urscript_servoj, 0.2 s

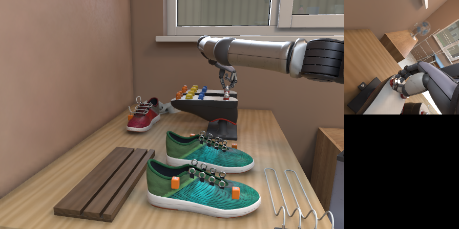R joints 104 79 -105 51 52 -99 98, -144 -612 171, -1 0 -100, -60 80 0, 11, tips 12 27 105, 20 51 105, 5 50 105, -8 36 47. Torso joints 747. Base. Camera 855 111 382, -66 -70 -27, -73 68 0
servoj([1.8204, 1.3785, -1.8403, 0.8964, 0.9074, -1.7336, 1.7144])
rq_move(222)
set_thumb([0.012, 0.027, 0.105])
set_index([0.020, 0.051, 0.105])
set_middle([0.005, 0.050, 0.105])
set_ring([-0.008, 0.036, 0.047])
set_torso([0.747])
set_base([0.000, 0.000, 0.0000])

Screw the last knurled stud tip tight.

servoj([1.8222, 1.3718, -1.8412, 0.9154, 0.9105, -1.7192, 1.6933])
rq_move(255)
set_thumb([0.014, 0.033, 0.103])
set_index([0.020, 0.049, 0.105])
set_middle([0.005, 0.047, 0.104])
